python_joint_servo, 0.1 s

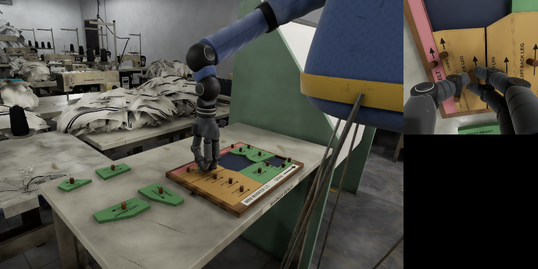R joints 76 31 -113 118 -68 -24 10, 524 -101 42, 0 0 -100, -96 28 0, 1, tips 0 -13 177, 15 13 178, -15 8 177. Torso joints 902. Base. Camera 47 505 427, 59 -73 -33, -76 -64 5
arm.servo_j([1.333, 0.547, -1.975, 2.061, -1.188, -0.427, 0.182])
arm.gripper.move(0.001)
arm.move_thumb(0.000, -0.013, 0.177)
arm.move_index(0.015, 0.013, 0.178)
arm.move_middle(-0.015, 0.008, 0.177)
torso.move(0.902)
base.move(0.000, 0.000, 0.000)

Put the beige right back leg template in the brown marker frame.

arm.servo_j([1.333, 0.547, -1.975, 2.061, -1.187, -0.428, 0.182])
arm.gripper.move(0.000)
arm.move_thumb(0.000, -0.012, 0.176)
arm.move_index(0.015, 0.011, 0.178)
